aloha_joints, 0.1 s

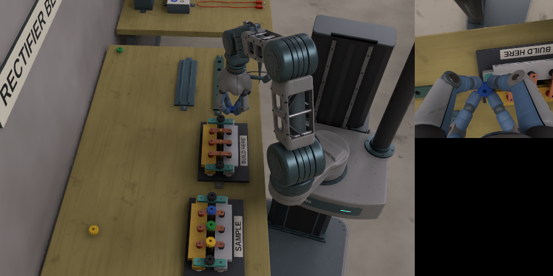R joints 26 114 15 109 0 56 -104, -71 -304 99, 0 0 -100, 80 -60 0, 21, tips 0 -18 157, 20 0 157, 0 22 157, -19 0 157. Torso joints 582. Base. Camera 960 -83 1122, -64 -19 -75, -30 96 1
[0.462, 1.995, 0.258, 1.897, -0.006, 0.984, -1.815, 0.13, 0.000, -0.018, 0.157, 0.020, 0.000, 0.157, 0.000, 0.022, 0.157, -0.019, 0.000, 0.157, 0.582, 0.000, 0.000, 0.000]

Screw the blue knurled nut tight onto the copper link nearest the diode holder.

[0.375, 1.972, 0.242, 1.934, -0.007, 0.962, -1.992, 0.04, 0.000, -0.009, 0.153, 0.005, 0.000, 0.150, 0.000, 0.008, 0.150, -0.003, 0.000, 0.149, 0.582, 0.000, 0.000, 0.000]
